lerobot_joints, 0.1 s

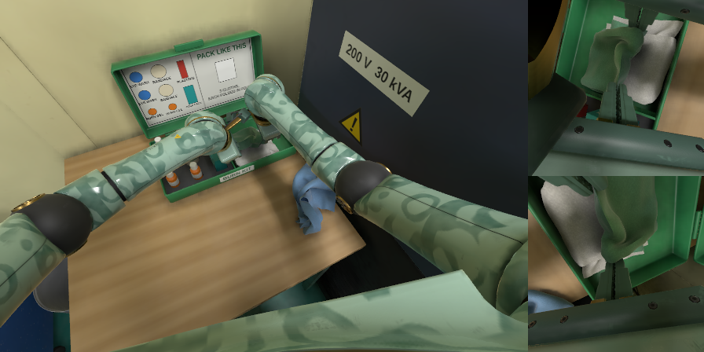R joints 51 -1 -30 55 38 -97 -46, 626 -118 76, 32 -7 -94, 93 20 30, 2. L joints 59 8 -73 65 50 -61 0, 604 -21 78, 52 -28 -81, -85 -28 -45, 3. Torso joints 372. Base. Head -11 56. Camera 124 -14 616, 55 -11 -83, -20 -98 0
{"right_j1.pos": 50.8, "right_j2.pos": -1.4, "right_j3.pos": -30.5, "right_j4.pos": 54.7, "right_j5.pos": 37.9, "right_j6.pos": -96.7, "right_j7.pos": -45.7, "right_grip.pos": 2, "left_j1.pos": 59.0, "left_j2.pos": 7.6, "left_j3.pos": -73.2, "left_j4.pos": 65.5, "left_j5.pos": 50.3, "left_j6.pos": -61.4, "left_j7.pos": 0.4, "left_grip.pos": 3, "t1.pos": 371.9, "forward.pos": 0.0, "left.pos": 0.0, "turn_left.pos": 0.0, "pan.pos": -11.4, "tilt.pos": 56.2}

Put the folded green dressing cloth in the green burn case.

{"right_j1.pos": 50.8, "right_j2.pos": -1.8, "right_j3.pos": -29.8, "right_j4.pos": 53.1, "right_j5.pos": 39.0, "right_j6.pos": -98.2, "right_j7.pos": -45.5, "right_grip.pos": 3, "left_j1.pos": 58.4, "left_j2.pos": 7.3, "left_j3.pos": -73.8, "left_j4.pos": 65.2, "left_j5.pos": 50.7, "left_j6.pos": -61.5, "left_j7.pos": -0.5, "left_grip.pos": 5, "t1.pos": 371.9, "forward.pos": 0.0, "left.pos": 0.0, "turn_left.pos": 0.0, "pan.pos": -11.3, "tilt.pos": 56.2}
